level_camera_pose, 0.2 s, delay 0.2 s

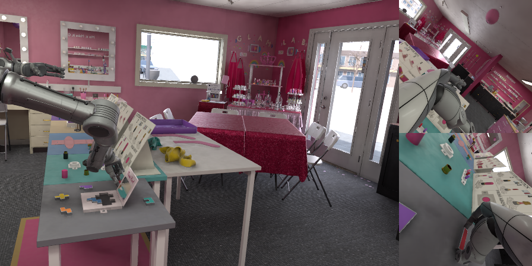R -340 555 1408, 37 93 8, -14 -3 99, 35, tips 12 12 134, 16 80 136, 7 47 80, -11 44 71. L -701 81 1541, 87 17 -47, -49 9 -87, 104, tips 9 10 133, 25 -112 135, 7 -113 135, -11 -113 131. Base. Camera 1371, 2 21 98, 100 -7 0
R415639602537593508486497599035t500500500i500500500m500500500r500500500 L325520635587517453451509413104t500500500i500500500m500500500r500500500 B500500500

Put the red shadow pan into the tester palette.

R414635599537593508486496599019t500507500i501492499m500500496r500500497
